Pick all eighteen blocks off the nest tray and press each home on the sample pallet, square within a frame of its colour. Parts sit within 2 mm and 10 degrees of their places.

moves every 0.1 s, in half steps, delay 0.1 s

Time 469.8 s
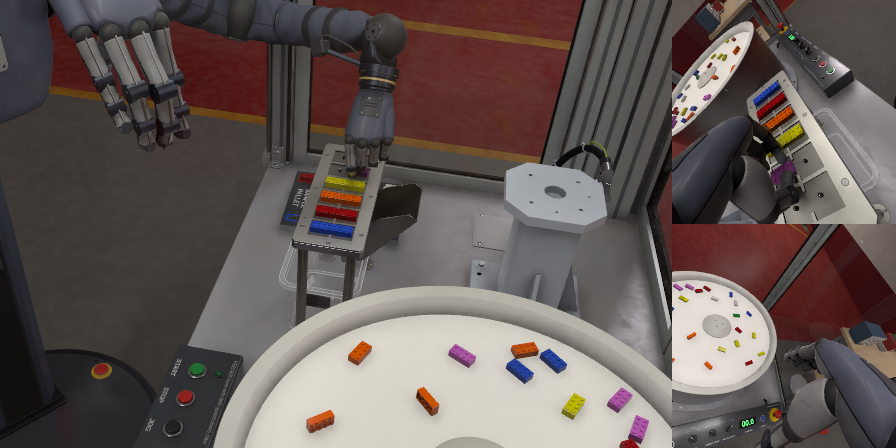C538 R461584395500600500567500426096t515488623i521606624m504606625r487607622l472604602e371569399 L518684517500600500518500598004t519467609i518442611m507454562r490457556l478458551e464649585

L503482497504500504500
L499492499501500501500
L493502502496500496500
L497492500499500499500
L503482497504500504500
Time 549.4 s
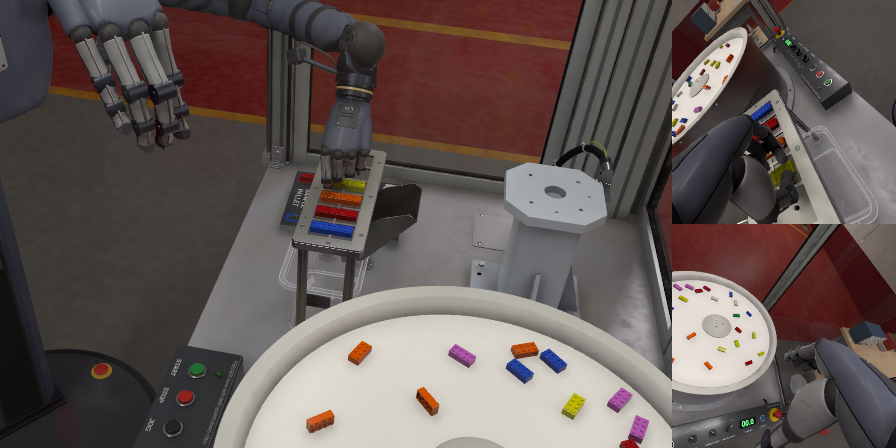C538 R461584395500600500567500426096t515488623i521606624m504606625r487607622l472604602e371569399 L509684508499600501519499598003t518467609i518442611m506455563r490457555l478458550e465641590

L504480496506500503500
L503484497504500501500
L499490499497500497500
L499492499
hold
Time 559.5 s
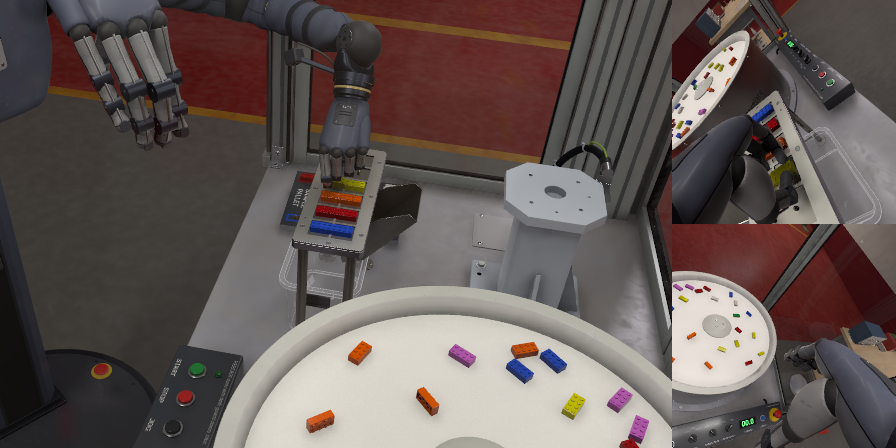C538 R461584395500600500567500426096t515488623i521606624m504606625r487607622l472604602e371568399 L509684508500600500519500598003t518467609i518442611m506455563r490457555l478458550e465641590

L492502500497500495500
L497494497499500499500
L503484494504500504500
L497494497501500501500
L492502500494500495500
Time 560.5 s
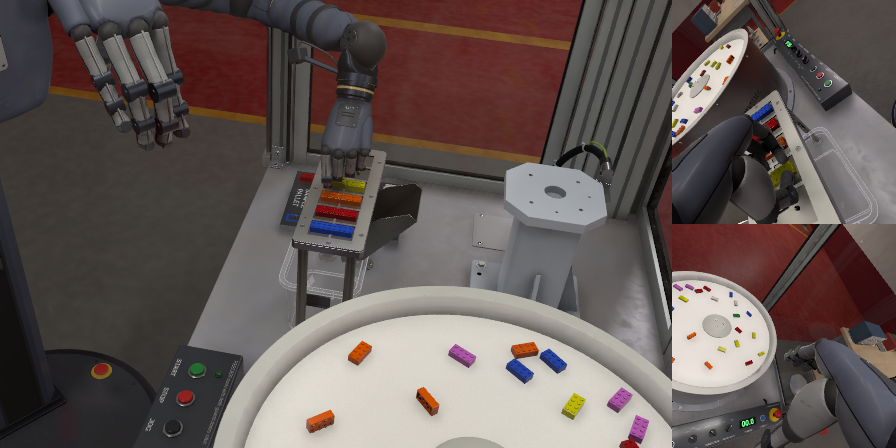C538 R461584395500600500567500426096t515488623i521606624m504606625r487607622l472604602e371569399 L509684508498600501519499598003t518467609i518442611m506455563r490457555l478458550e466640590

L503484494504500504500
L497494497501500501500
L492502500495500493500
L497494497499500499500
L503484494505500507500
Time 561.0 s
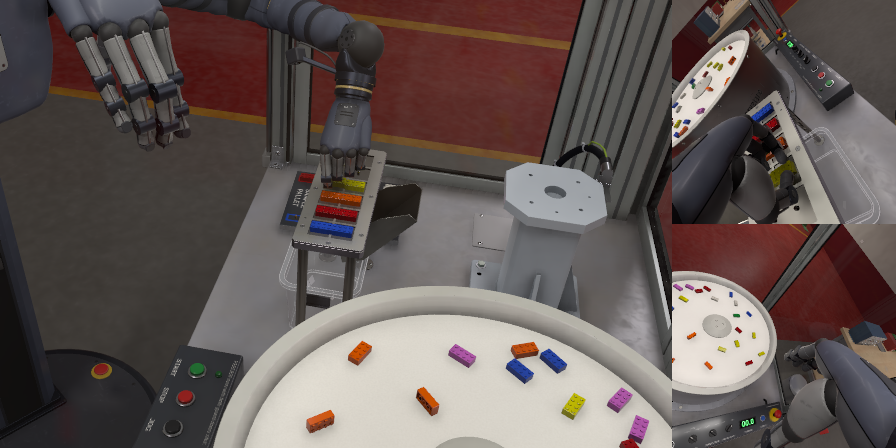C538 R461584395500600500567500426096t515488623i521606624m504606625r487607622l472604602e371569399 L509684508501600500519500598003t518467609i518442611m506455563r490457555l478458550e464641591

L497494497501500501500
L492502500495500493500
L497494497499500499500e499494504
L503484494503500505500
L497494497501500501500
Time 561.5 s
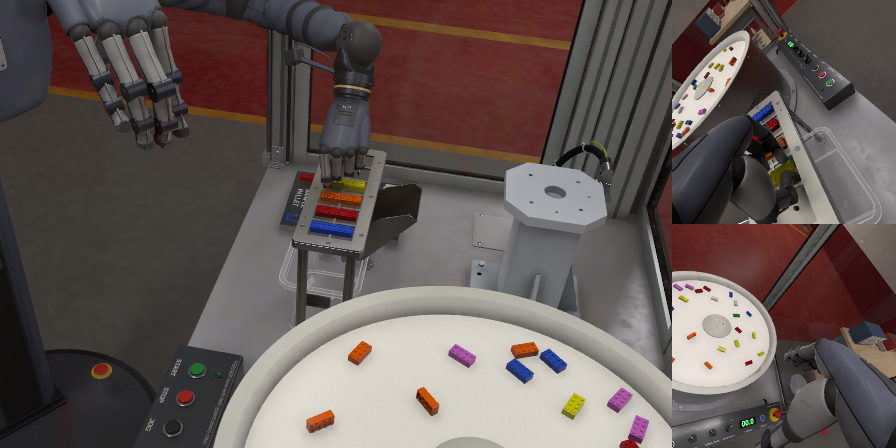C538 R461584395500600500567500426096t515488623i521606624m504606625r487607622l472604602e371568399 L509684508500600500519500598003t518467609i518442611m506455563r490457555l478458550e465640590

L492502500495500493500
L497494497499500499500
L503484494505500507500
L497494497501500501500
L492502500495500493500
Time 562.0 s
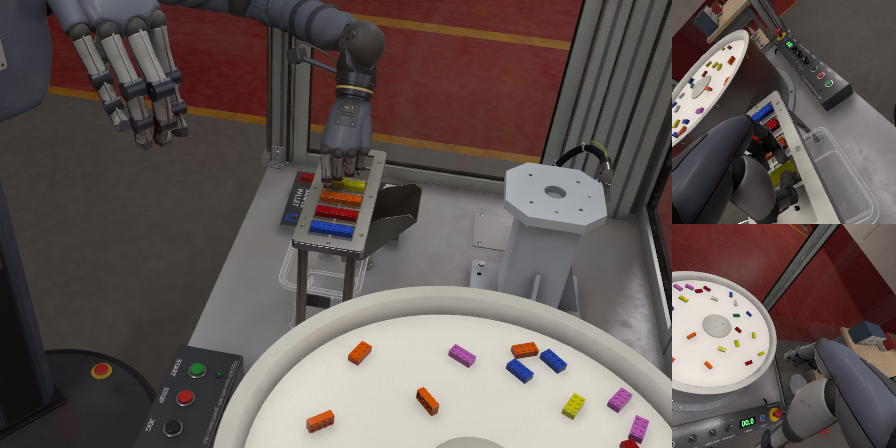C538 R461584395500600500567500426096t515488623i521606624m504606625r487607622l472604602e371569399 L509684508498600502519499598003t518467609i518442611m506455563r490457555l478458550e466639590

L497494497497500497500
L503484494503500505500
L497494497501500501500
L492502500495500493500
L497494497499500499500
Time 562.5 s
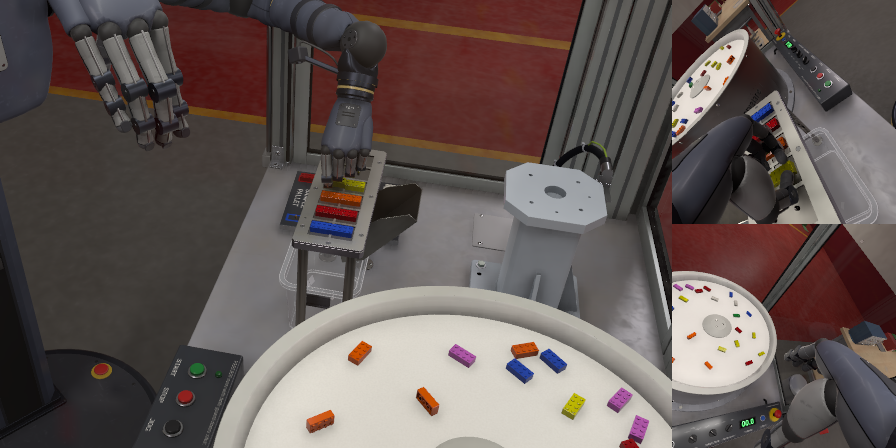C538 R461584395500600500567500426096t515488623i521606624m504606625r487607622l472604602e371569399 L509684508498600501519499598003t518467609i518442611m506455563r490457555l478458550e466639590

L503484494505500507500
L497494497501500501500
L492502500495500493500
L497494497499500499500
L503484494505500507500
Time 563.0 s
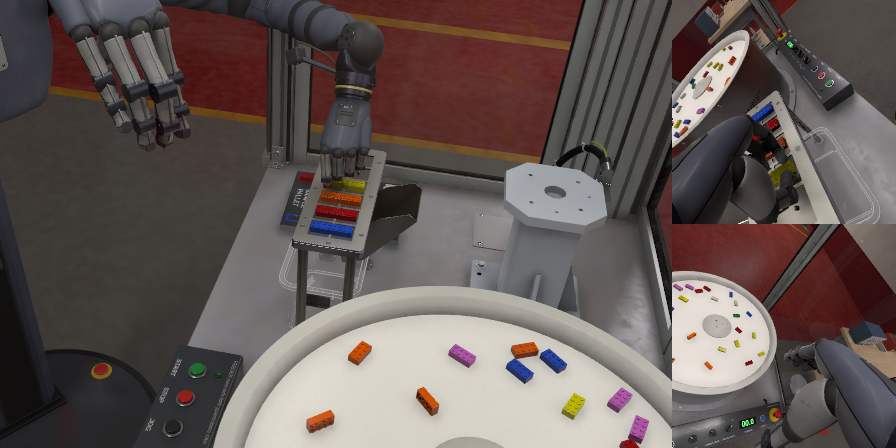C538 R461584395500600500567500426096t515488623i521606624m504606625r487607622l472604602e371568399 L509684508500600500519500598003t518467609i518442611m506455563r490457555l478458550e464640591

L497494497501500501500e506486503
L492502500495500493500e482508511
L497494497497500497500e497500503
L503486494503500505500e519480493
L497494497501500501500e504496498
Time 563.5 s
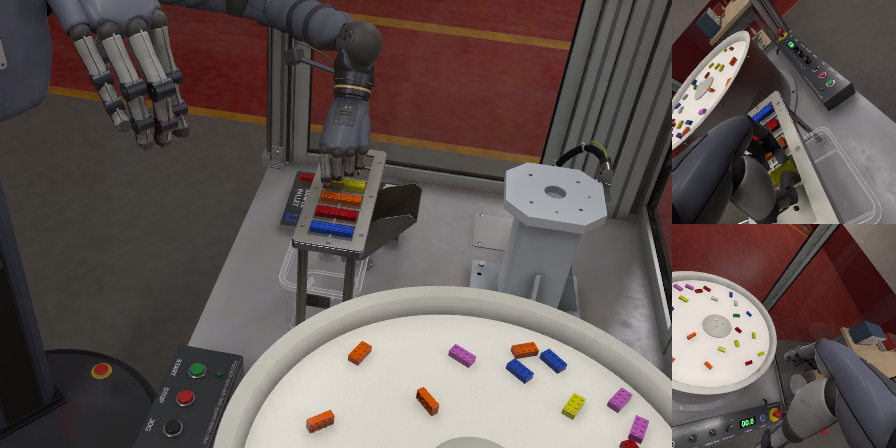C538 R461584395500600500567500426096t515488623i521606624m504606625r487607622l472604602e371568399 L509684508500600500519500598003t518467609i518442611m506455563r490457555l478458550e465639591

L492502500495500493500
L497494497500500497500
L503486494505500507500
L497494497501500501500
L492502500495500493500
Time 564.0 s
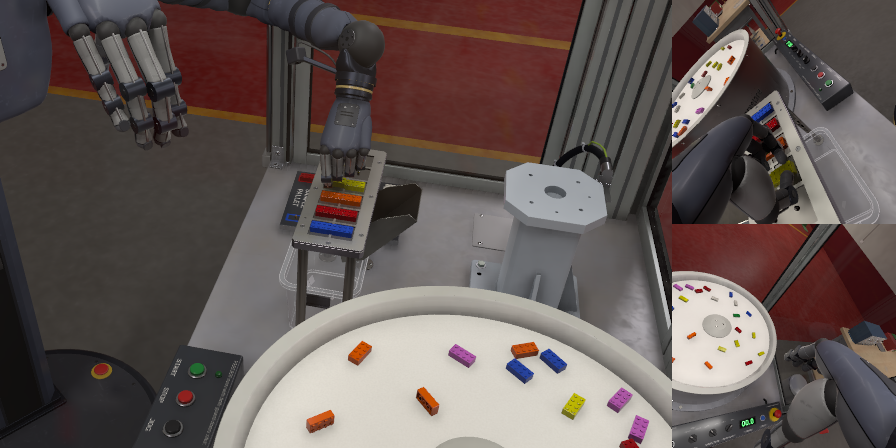C538 R461584395500600500567500426096t515488623i521606624m504606625r487607622l472604602e371568399 L509684508498600502519499598003t518467609i518442611m506455563r490457555l478458550e467638590

L497494497499500499500
L503484494505500507500
L497494497501500501500
L492502500495500493500
L496494499497500497500
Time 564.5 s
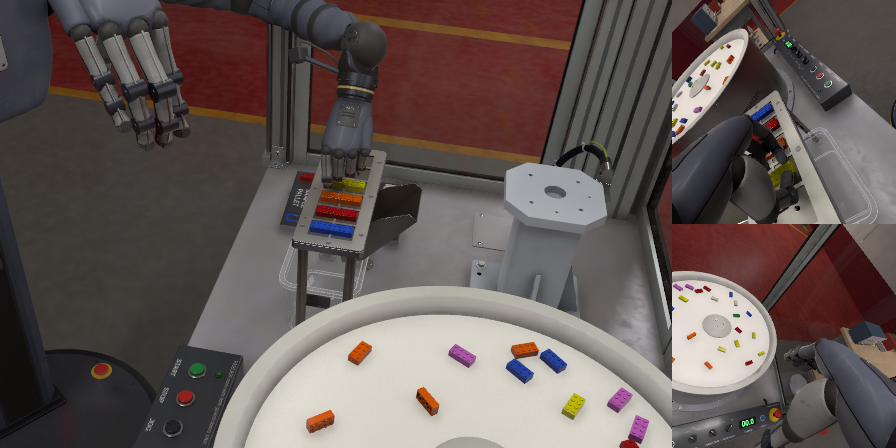C538 R461584395500600500567500426096t515488623i521606624m504606625r487607622l472604602e371568399 L509684508498600501519499598003t518467609i518442611m506455563r490457555l478458550e466638590

L503484494505500507500
L497492497501500501500
L490500499495500493500
L496492499500500497500
L503484494505500507500
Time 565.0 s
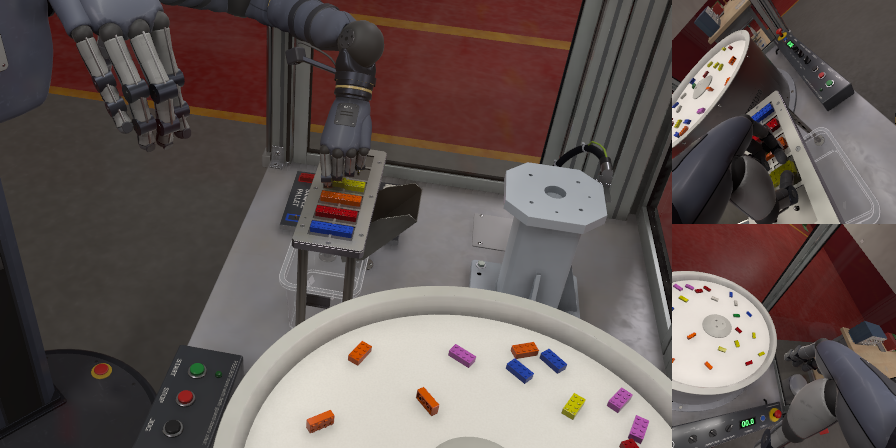C538 R461584395500600500567500426096t515488623i521606624m504606625r487607622l472604602e371568399 L509684508500600500518500598003t518467609i518442611m506455563r490457555l478458550e465640591

L497492497501500501500
L490500499495500493500
L496492499497500497500e499494504
L501484496503500505500e521474495
L497492497501500501500e506492500
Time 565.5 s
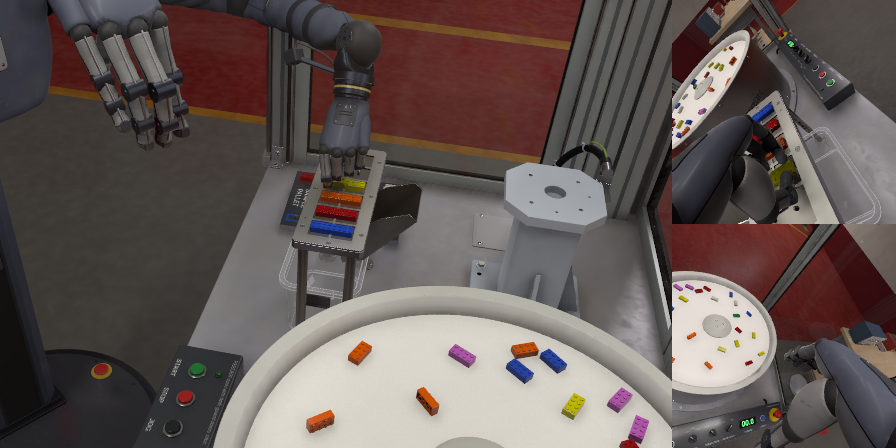C538 R461584395500600500567500426096t515488623i521606624m504606625r487607622l472604602e371568399 L509684508500600500518500598003t517467609i518442611m506455563r490457555l478458550e465639591

L490498499495500493500
L494492497499500499500
L503484494505500507500
L501486496
L500490497498500496500
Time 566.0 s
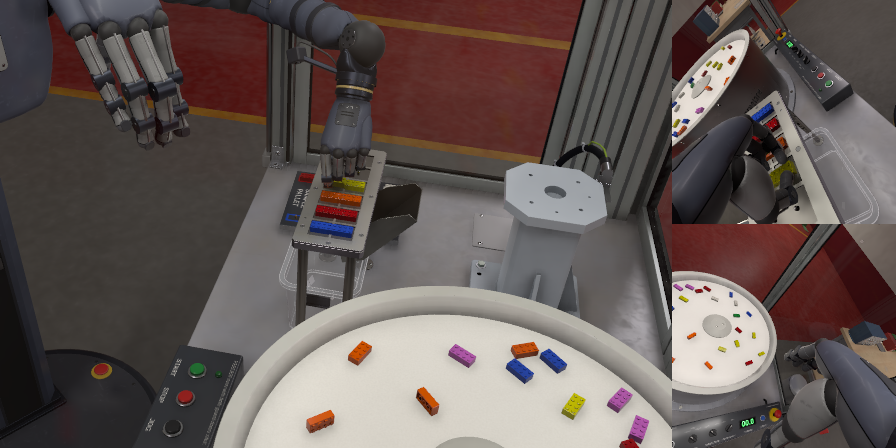C538 R461584395500600500567500426096t515488623i521606624m504606625r487607622l472604602e371569399 L509684508497600502519499598003t518467609i518442611m506455563r490457555l478458550e467637590

L499492499
hold
hold
hold
L500492497499500499500e494524492
Le486554479
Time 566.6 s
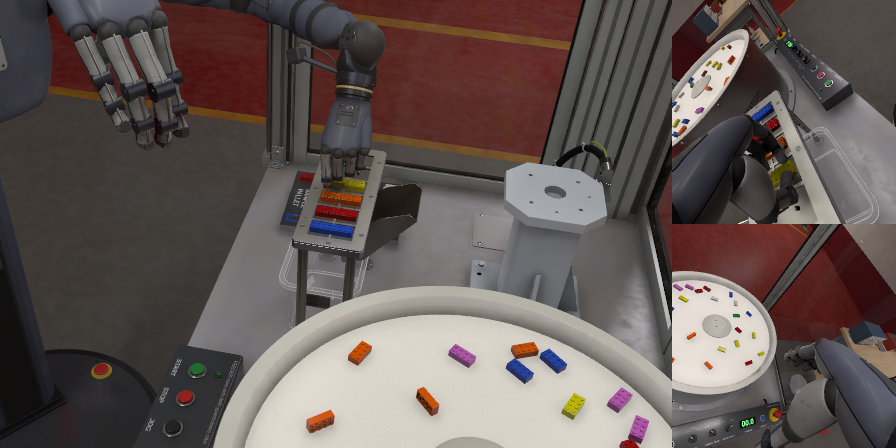C538 R461584395500600500567500426096t515488623i521606624m504606625r487607622l472604602e371569399 L509684508499600501519499598003t518467609i518442611m506455563r490457555l478458550e466638591

Le483568471
Le485566465
Le485564460
Le488554462
hold
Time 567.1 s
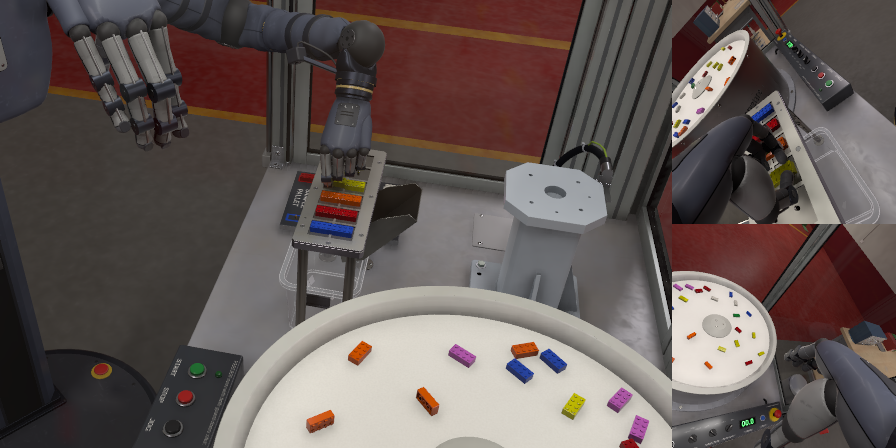C538 R461584395500600500567500426096t515488623i521606624m504606625r487607622l472604602e371568399 L509684508499600501519500598003t518467609i518442611m506455563r490457555l478458550e462654583

hold
hold
L499498499
hold
hold
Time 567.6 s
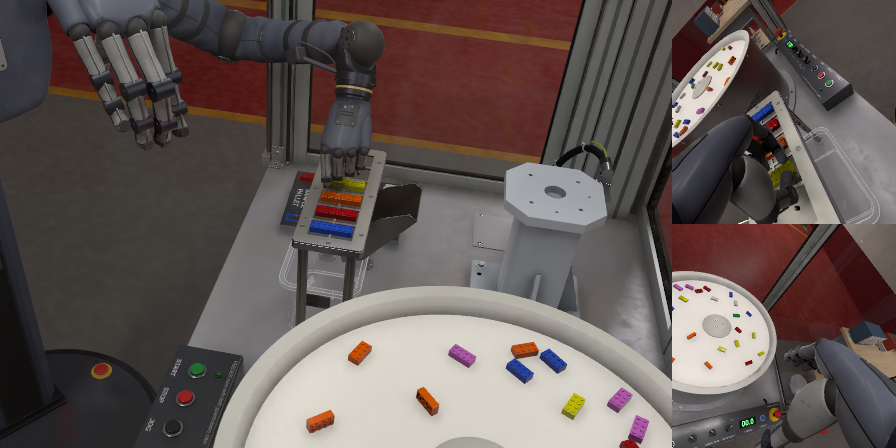C538 R461584395500600500567500426096t515488623i521606624m504606625r487607622l472604602e371569399 L509684508499600500519500598003t518467609i518442611m506455563r490457555l478458550e461657581

hold
L499500499
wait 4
Lt502485491i503514490
Lt500499499i500502499
Lt500501500i500499500
Lt500503500i500497500
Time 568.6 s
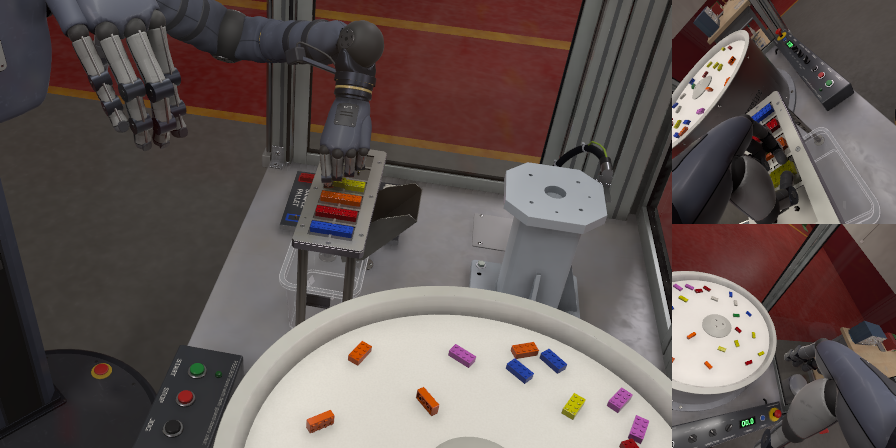C538 R461584395500600500567500426096t515488623i521606624m504606625r487607622l472604602e371569399 L509684508500600500519500598004t518468609i518442611m506455563r490457555l478458550e461657581

Lt500504500i500495500
Lt500506499i500491499m500501502r500501502l500501501
Lt500503498i500494498m500502506r500501504l500501503
Lt500500498m500502507r500502507l501502506
Li500500499m500501507r500500505l500501504
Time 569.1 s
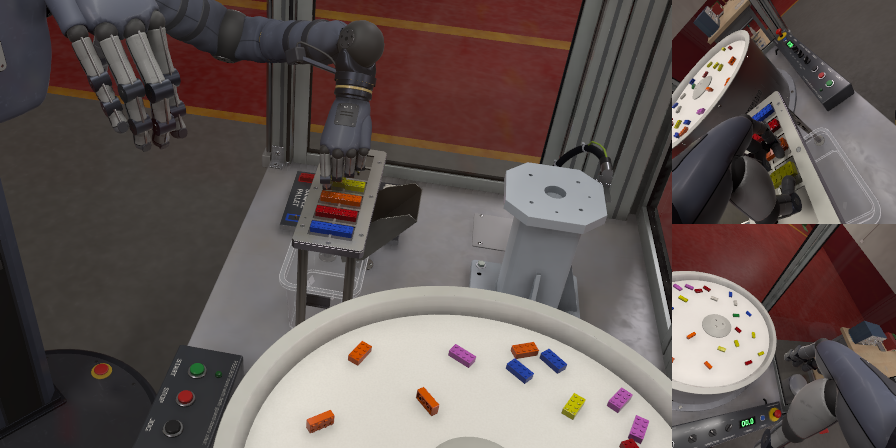C538 R461584395500600500567500426096t515488623i521606624m504606625r487607622l472604602e371569399 L509684508499600500519500598013t518473608i518434609m506456567r490458558l478459553e461657581

L500500500m500500506r500500502
Li500501499r500500502l500500502
hold
L500500500501500499500r500500502
L503504500504500498500r500500502l500500502
L504510501501500499500t500499500
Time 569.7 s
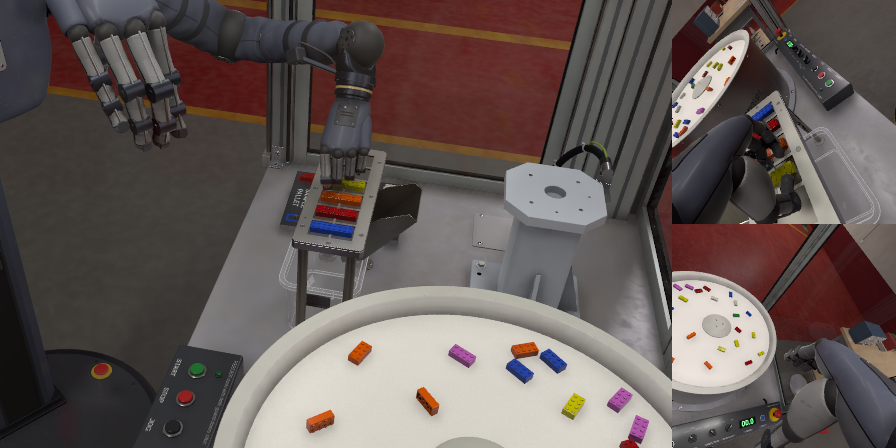C538 R461584395500600500567500426096t515488623i521606624m504606625r487607622l472604602e371569399 L509684508500600501519499598011t518472607i518435608m506457574r490459564l478460557e461657581

L503512503489500501500r500501501l501500501
L500512503485500502500r500501501l501501501
L500510503490500502500i499500500
L501510501
L501508501
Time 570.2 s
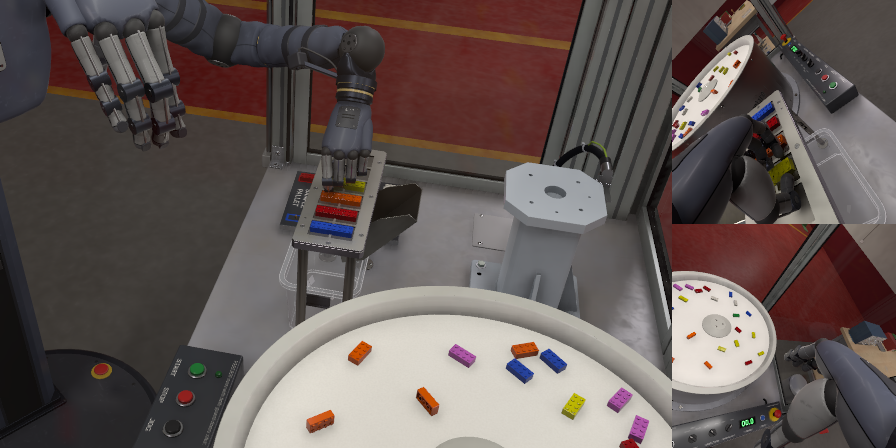C538 R460584395500600500567500426096t515488623i521606624m504606625r487607622l472604602e371569399 L509686508499600494519506598010t518471607i518434608m506457574r490460566l479461560e458660581

Lt499500499i500501500
hold
hold
Lt500496500i501505500
hold
Lt500496500
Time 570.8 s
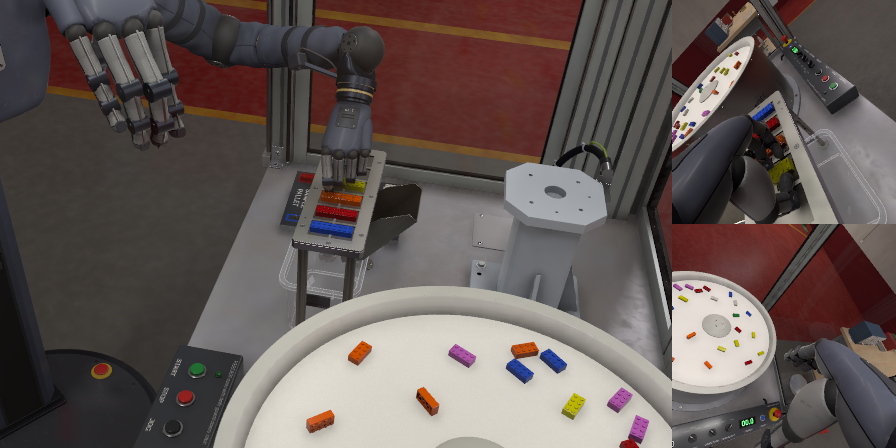C538 R460584395500600500567500426096t515488623i521606624m504606625r487607622l472604602e371569399 L509686508499600493519507598008t518469606i518435608m506457574r490460566l479461560e458660581

Lt500502500i500505500
hold
Li500504501
Lt500494497i501505497m500500499r500500499l500500499
Lt501485493i502512492m500500497r500500497l500500497
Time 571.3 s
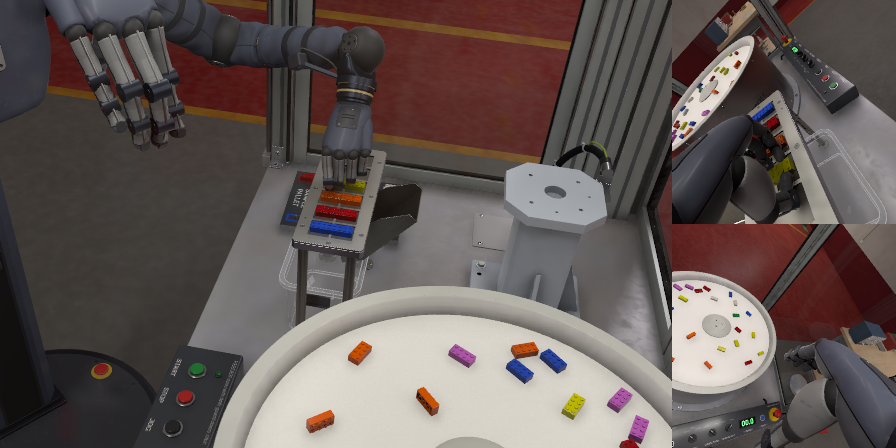C538 R460584395500600500567500426096t515488623i521606624m504606625r487607622l472604602e371569399 L509686508499600494519506598005t518469606i518441608m506457574r490460566l479461560e458660581

Lt502479489i504517487m500500497l501500497
Lm500500497r500500497
Lt502479488i504520487m500500497r500500497l501499497
Lm500500497
Li504520487m500500497r500500497l500500498
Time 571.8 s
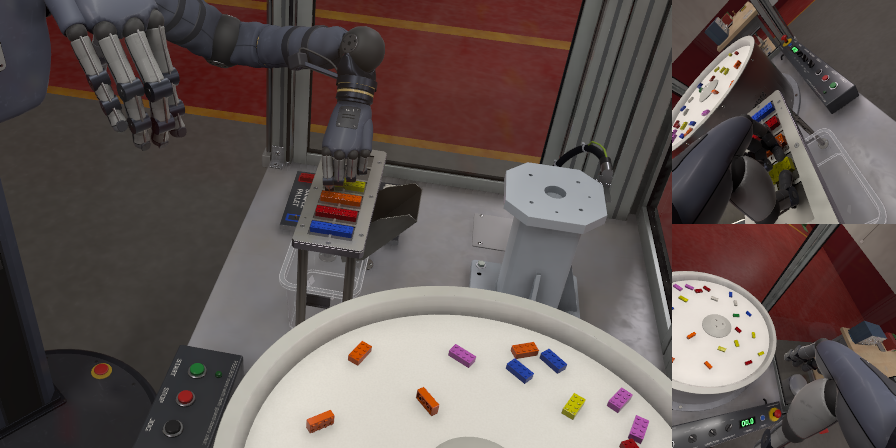C538 R460584395500600500567500426096t515488623i521606624m504606625r487607622l472604602e371569399 L509686508499600494519506598003t518467606i519440608m506457569r490460561l479460555e458660581

Lm500500497r500500497l500500498
hold
Lm500500497r499499498l500499498
hold
L500506500506500500500
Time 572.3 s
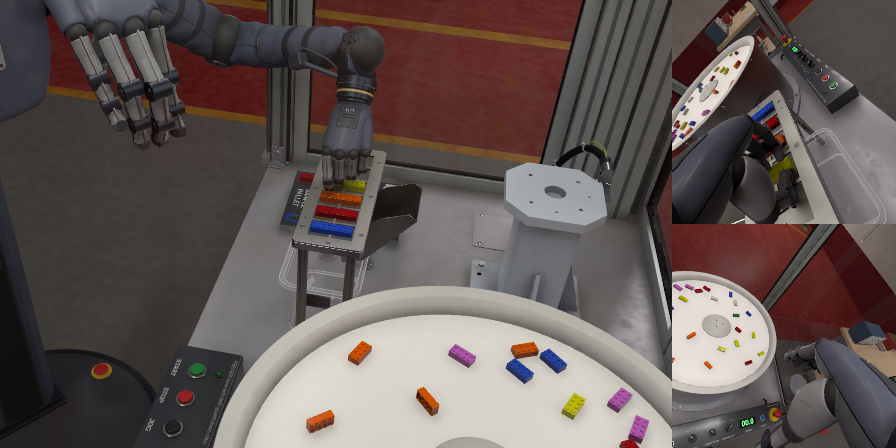C538 R460584395500600500567500426096t515488623i521606624m504606625r487607622l472604602e371569399 L509686508499600494519506598003t518467606i519440608m506457565r490459558l479460552e458660581

L501504499507500501500m500499499r500499499l500499499
L505502497509500505500
L504502498509500502500
L496504499505500491500t502479487i504520486m500499499r500498499
L496504499507500490500
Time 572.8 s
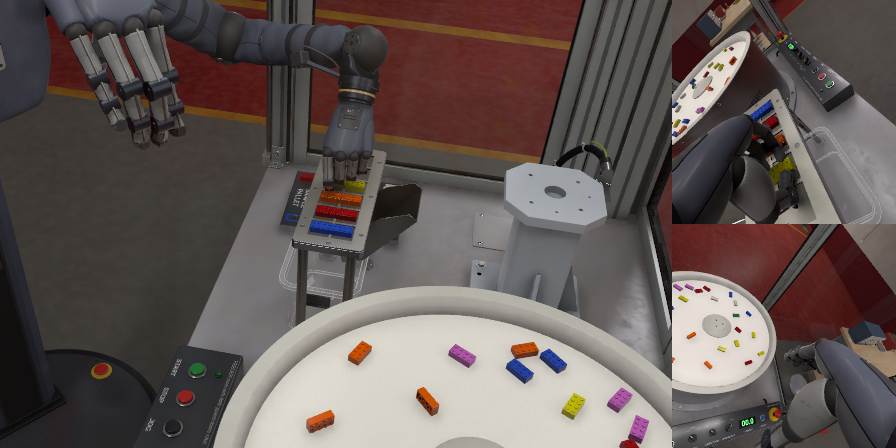C538 R460584395500600500567500426096t515488623i521606624m504606625r487607622l472604602e371569399 L509686508498600499519502598003t518467607i519441608m506456563r490458556l478459551e461658580

L503500497509500502500
hold
L496504499504498496500
L494504500502500491500
L503500497504500504500
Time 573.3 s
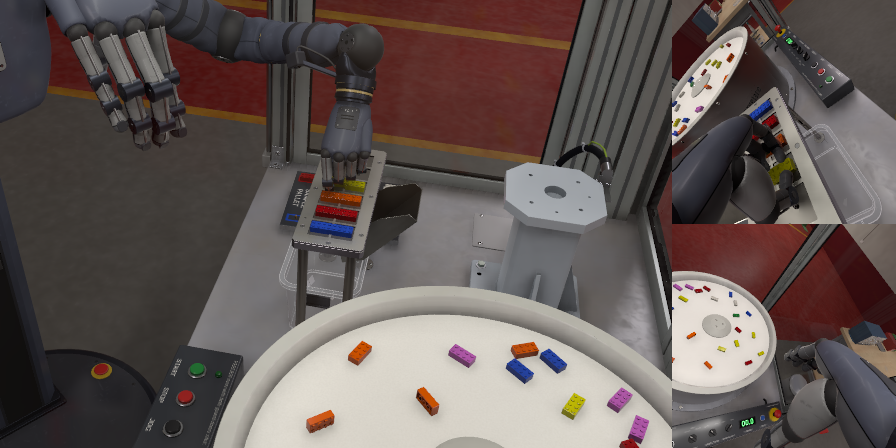C538 R461584395500600500567500426096t515488623i521606624m504606625r487607622l472604602e371569399 L509685508502600501518499598004t518467607i518441609m506455562r490457556l478459551e461657581

L504500498
L497502500501500496500
L494502500
L503500497504500504500
L504498498
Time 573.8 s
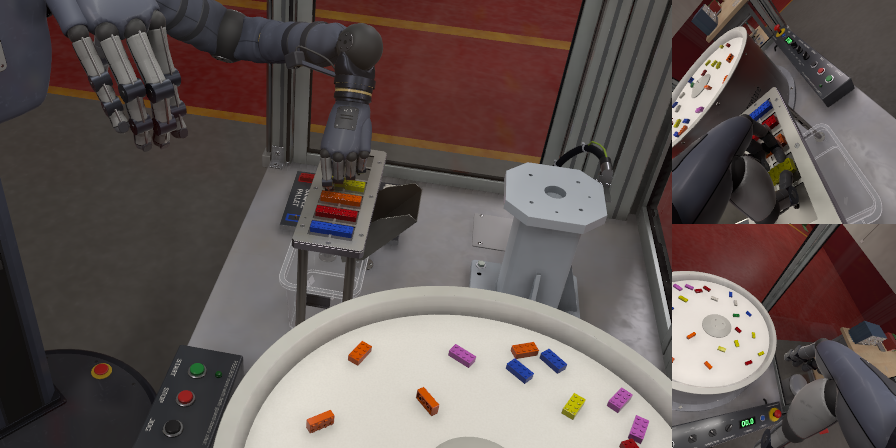C538 R461584395500600500567500426096t515488623i521606624m504606625r487607622l472604602e371569399 L509685508501600501519498598004t518467607i518441609m506455562r490457556l478459551e460657581

L497500500501500496500
L494502500500500492500
L503498497503500503500
L504496498
L497500500501498496500
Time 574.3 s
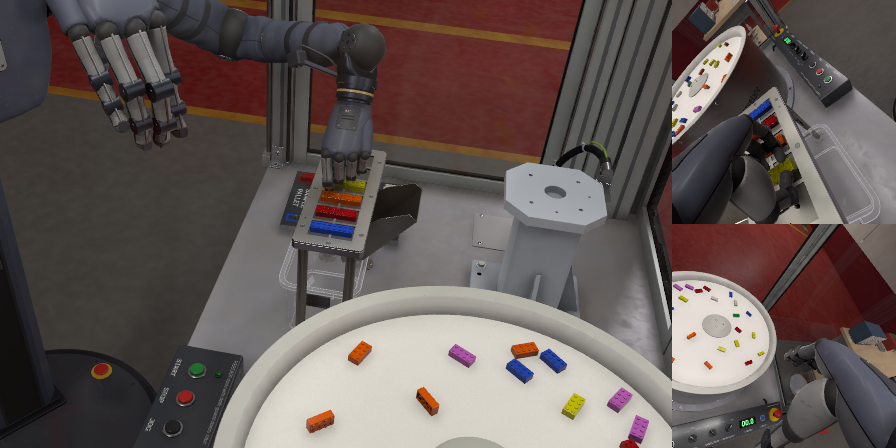C538 R461584395500600500567500426096t515488623i521606624m504606625r487607622l472604602e371569399 L510685508499600503519497598004t518467607i519441609m506455562r490457556l478459551e462657581

L494500500500498492500
L501498499502500504500
L504496498
L497500500500500497500
L494500500500500492500
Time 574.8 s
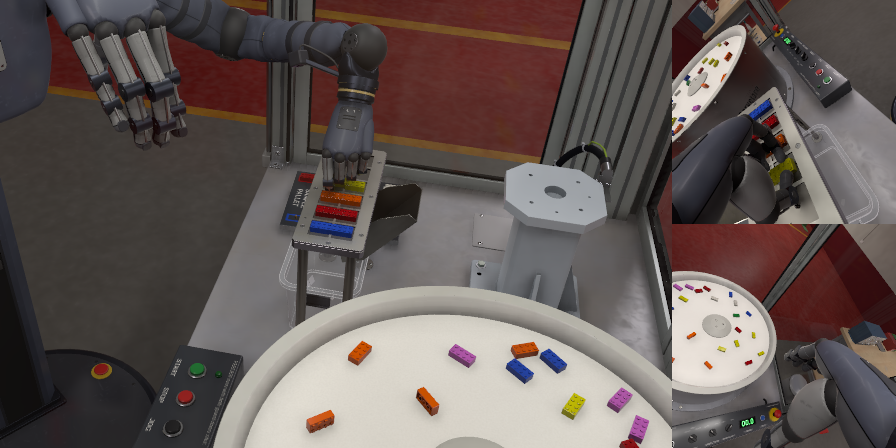C538 R461584395500600500567500426096t515488623i521606624m504606625r487607622l472604602e371569399 L510685508499600503519497598004t518467607i519441609m506455562r490457556l478459551e462656581

L501496499502500504500t502480486i504519486
L504494498
L497498500498500496500t502479485i504520485
L494498500498500490500
L501496499502500504500
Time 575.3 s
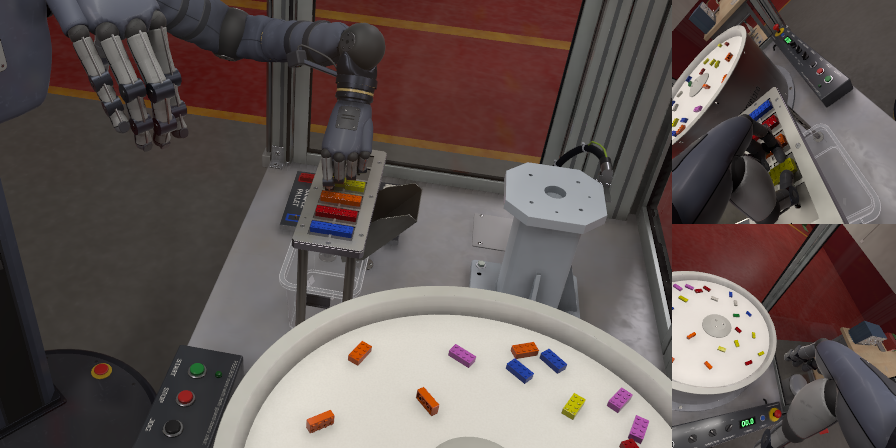C538 R461584395500600500567500426096t515488623i521606624m504606625r487607622l472604602e371569399 L510685508502600502519498598004t518467607i519441609m506455562r490457556l478459551e462656581

L504494498
L494498500500500494500
hold
L501494499502500504500
L504492498e517486496
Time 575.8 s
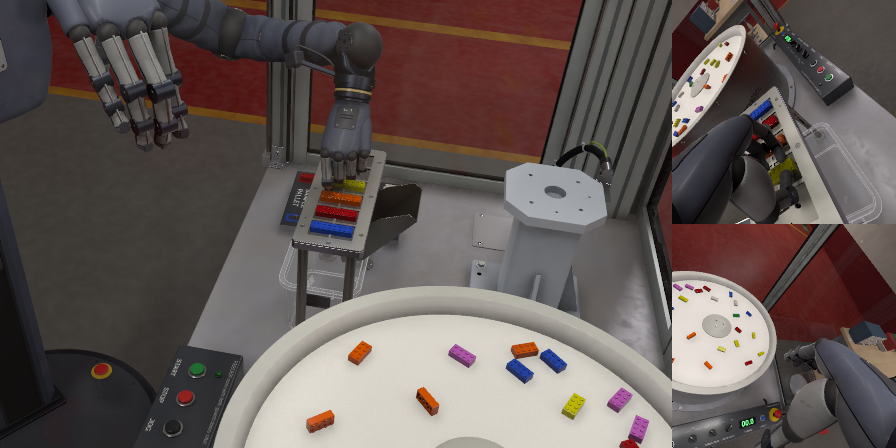C538 R461584395500600500567500426096t515488623i521606624m504606625r487607622l472604602e371569399 L510685508502600503519497598004t518467607i519441609m506455562r490457556l478459551e461657582

L494496500498500496500e495496509
hold
L501494499500500503500
L504494498502500507500
L494496500498500496500
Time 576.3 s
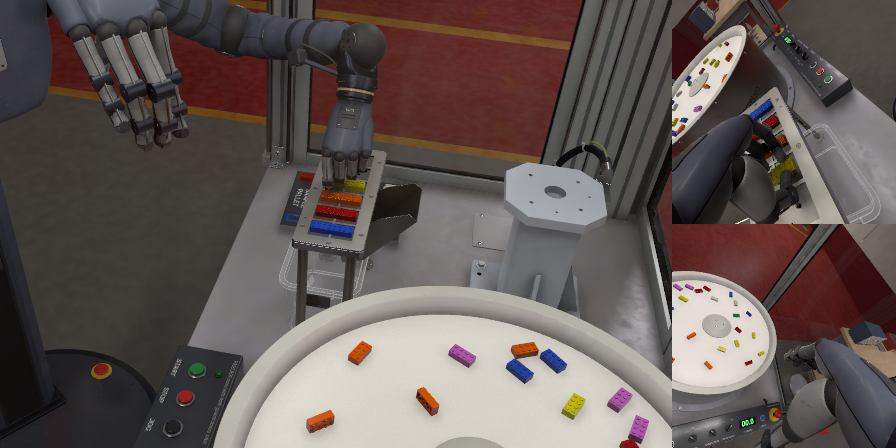C538 R461584395500600500567500426096t515488623i521606624m504606625r487607622l472604602e371569399 L510685508499600503519497598004t518467607i519441609m506455562r490457556l478459551e462655582

hold
L501494499502500504500
L503492497
L494496500500500494500
hold
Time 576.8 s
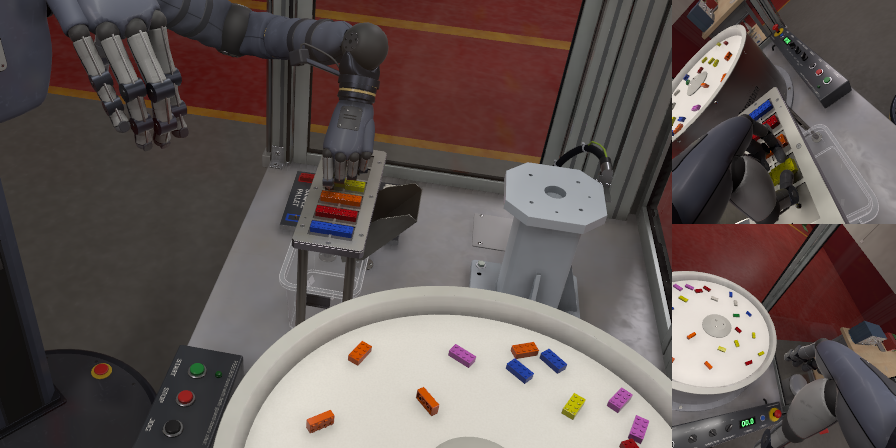C538 R461584395500600500567500426096t515488623i521606624m504606625r487607622l472604602e371569399 L510685508499600504519497598004t518467607i519441609m506455562r490457556l478459551e463655581

L501492499499500504500
L504492498500500508500
L494494500498500496500
hold
L501492499502500504500
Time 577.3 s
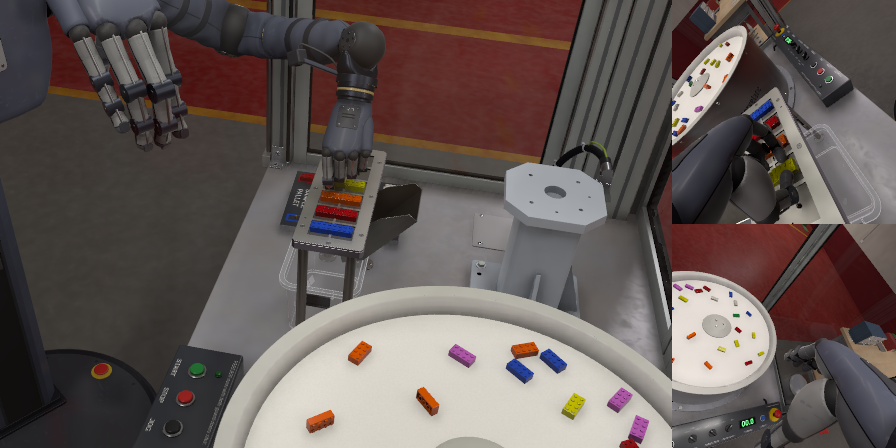C538 R461584395500600500567500426096t515488623i521606624m504606625r487607622l472604602e371569399 L510684508502600502519497598004t518467608i519441609m506455562r490457556l478459551e462655582

hold
L494496500500500494500
L490496502497500489500
L494494500500500497500
L499492499502500504500
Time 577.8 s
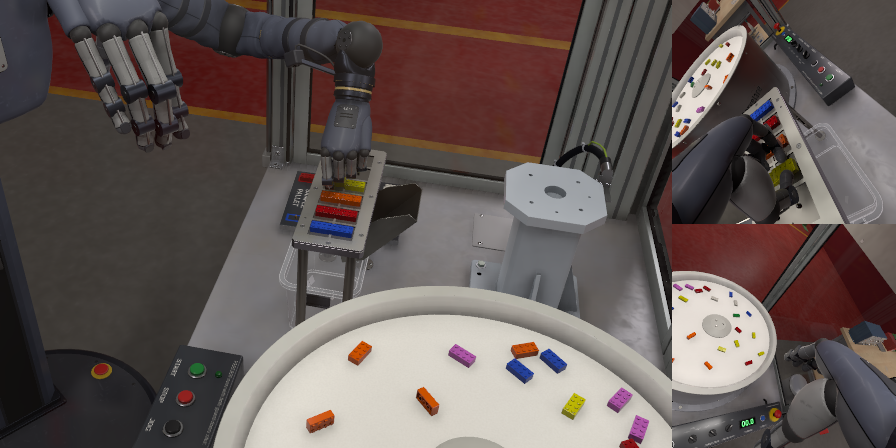C538 R461584395500600500567500426096t515488623i521606624m504606625r487607622l472604602e371569399 L510684508503600502519497598004t518467608i519441609m506455562r490457556l478459551e461655583

hold
hold
hold
L497498500
hold
Lt502478484i504519486
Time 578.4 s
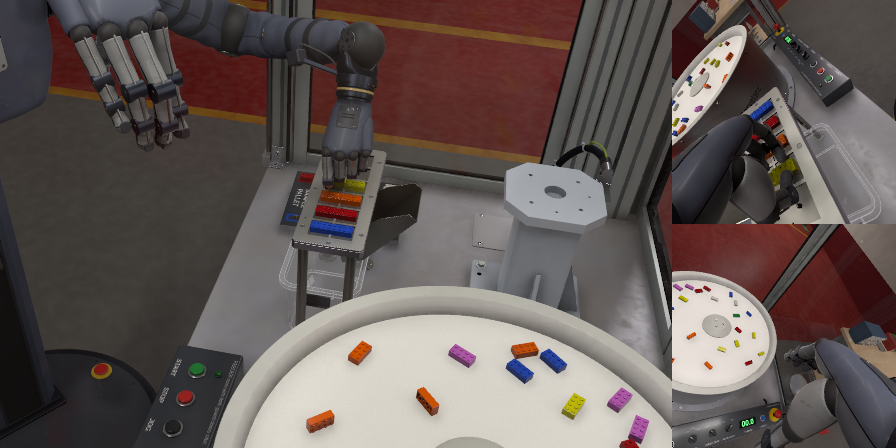C538 R461584395500600500567500426096t515488623i521606624m504606625r487607622l472604602e371569399 L510684508501600503519497598004t519467608i519441609m506455562r490457556l478459551e462655582

hold
L500498500
hold
hold
hold
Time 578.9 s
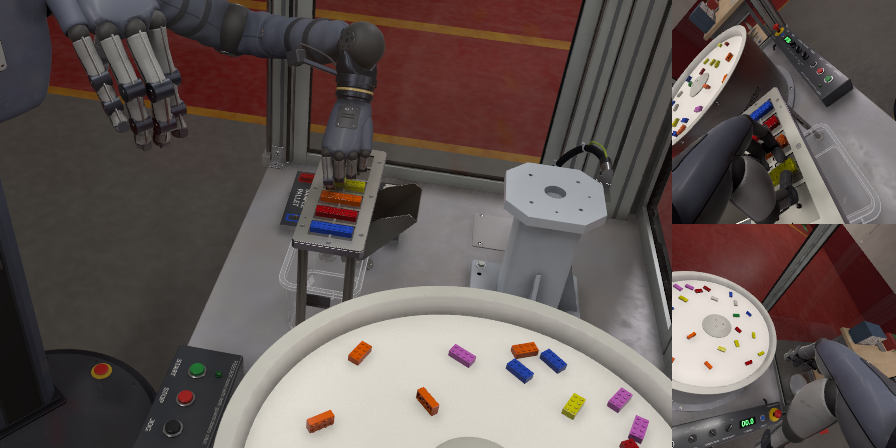C538 R461584395500600500567500426096t515488623i521606624m504606625r487607622l472604602e371569399 L510684508501600503519497598004t518467608i518441609m506455562r490457556l478459551e462655582

Lt502483488i503515490
Lt500494496i501506497
Lt500501500i500499500
Lt499502500i499498500
Lt500504501i499496500
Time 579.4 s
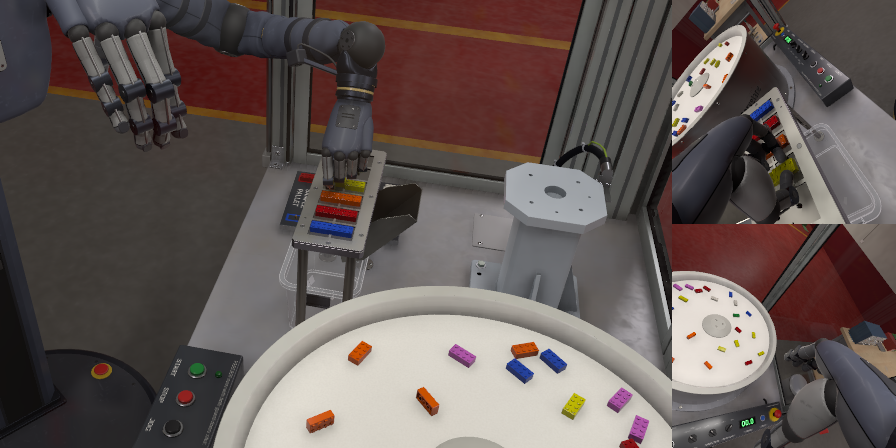C538 R461584395500600500567500426096t515488623i521606624m504606625r487607622l472604602e371569399 L510684508501600503519497598004t518467607i519441609m506455562r490457556l478459551e462655582

Lt500505501i499494500m500501502r500501502l500501501
Lt499503499m500501507r500502504l500501503
Li500498499m500502507r500503505
Lm500501507r500501506l501501505
Lt500499500m500500505
